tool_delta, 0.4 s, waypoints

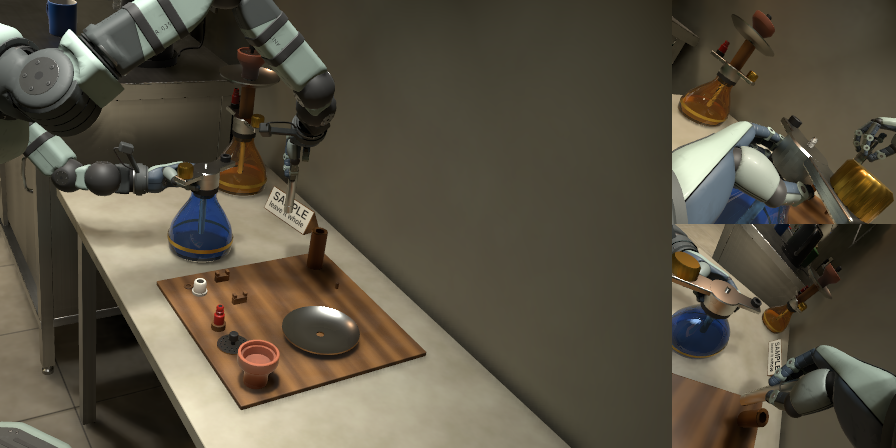R 6 603 1332, 1 100 0, -14 0 99, 7, tips 13 29 104, 21 44 105, 4 52 106, -8 36 47. L -170 678 1396, 92 0 -40, -40 1 -92, 50, tips 14 -6 105, 18 -69 106, 4 -69 105, -10 -67 102. Base. Camera 834, 7 46 88, 99 -15 0

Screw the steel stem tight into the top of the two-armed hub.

R547527460499500427493t503521491i497491496m500487494r500499501 L494500499501498499486t502463491i498519497m499511497r500505499 B500500500
